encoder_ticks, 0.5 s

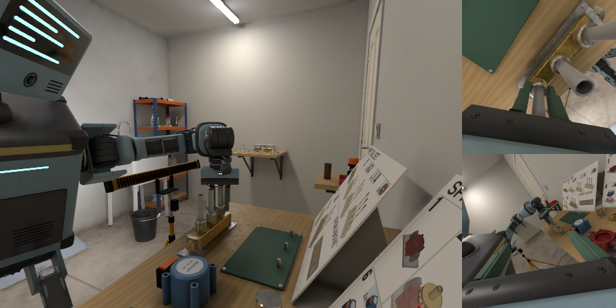R joints 71 28 0 121 -67 80 1, 425 -140 277, 0 100 -7, 92 -3 -39, 110. L joints 142 81 -103 111 -84 95 -18, 433 445 78, 0 0 -100, -76 -66 0, 30. Torso joints 348. Camera 901 -47 324, -65 75 -13, 76 65 0
2857,2369,2048,3421,1289,2956,2058,110,3663,2964,874,3315,1089,3134,1839,30,348

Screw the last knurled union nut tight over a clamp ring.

2859,2371,2047,3421,1291,2954,2059,110,3693,2963,843,3314,1093,3130,1134,20,347
